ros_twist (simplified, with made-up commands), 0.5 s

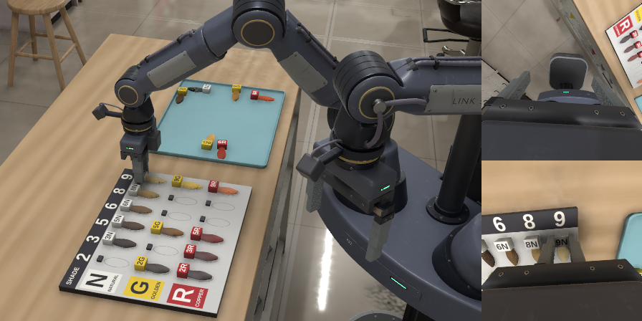R 440 -482 871, 0 0 -100, -73 -68 0, 23. L 432 108 1153, 0 0 -100, 0 -100 0, 110. Camera 952 540 1748, -49 -63 -59, -80 59 3

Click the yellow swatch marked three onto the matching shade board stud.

right_twist: {linear: {x: -0.002, y: 0.000, z: 0.017}, angular: {x: 0.00, y: 0.00, z: 0.00}}
right_gripper: {position: 0.036}
left_twist: {linear: {x: -0.001, y: 0.000, z: 0.000}, angular: {x: 0.00, y: 0.00, z: 0.00}}
left_gripper: {position: 0.110}
